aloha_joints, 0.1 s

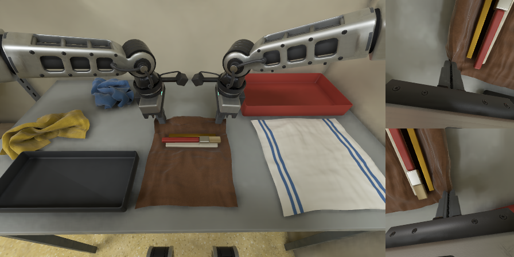R joints 105 24 -121 93 -79 58 -27, 487 -83 45, 11 9 -99, 99 0 11, 2. L joints 96 30 -107 94 -90 68 -26, 485 96 47, 11 -9 -99, -99 0 -11, 2. Torso joints 348. Base. Head 0 49. Camera 118 0 418, 66 0 -75, 0 -100 0
[1.669, 0.527, -1.861, 1.644, -1.565, 1.190, -0.456, 0.02, 1.839, 0.414, -2.105, 1.614, -1.385, 1.019, -0.470, 0.02, 0.348, 0.000, 0.000, 0.000, -0.001, 0.850]

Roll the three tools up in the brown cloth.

[1.695, 0.556, -1.874, 1.743, -1.635, 1.173, -0.371, 0.02, 1.883, 0.436, -2.130, 1.721, -1.471, 0.976, -0.362, 0.03, 0.348, 0.000, 0.000, 0.000, -0.001, 0.853]
